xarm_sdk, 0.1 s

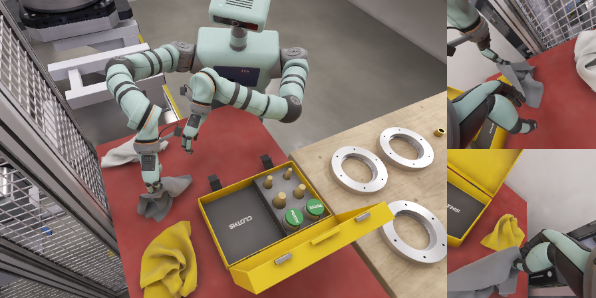R 703 -212 142, 0 0 -100, 100 7 0, 0, tips 13 31 105, 18 40 105, 4 41 106. L 526 -140 112, 0 0 -100, -95 30 0, 38, tips 13 -14 105, 18 -64 105, 3 -64 105. Base. Camera 1039 -32 792, -59 0 -81, -5 100 3
right.set_servo_cartesian([703.5, -211.6, 141.9, -179.9, -0.2, 93.8])
right.set_gripper_position(0)
right.move_thumb(12.6, 30.8, 105.3)
right.move_index(18.3, 40.2, 104.9)
right.move_middle(3.9, 40.6, 106.0)
left.set_servo_cartesian([525.5, -139.7, 112.3, 180.0, 0.0, -107.4])
left.set_gripper_position(396)
left.move_thumb(12.7, -14.2, 104.7)
left.move_index(17.8, -64.5, 105.4)
left.move_middle(3.0, -64.3, 105.3)
base.move(0.0, 0.0, 0.0)

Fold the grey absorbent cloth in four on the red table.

right.set_servo_cartesian([703.4, -211.9, 141.9, -179.9, -0.2, 93.8])
right.move_thumb(16.6, 61.5, 90.3)
right.move_index(15.3, 23.1, 96.4)
right.move_middle(4.2, 30.3, 100.0)
left.set_servo_cartesian([527.3, -140.5, 111.0, 180.0, 0.0, -108.0])
left.set_gripper_position(399)
left.move_thumb(13.0, -14.4, 104.7)
left.move_middle(3.0, -64.4, 105.2)
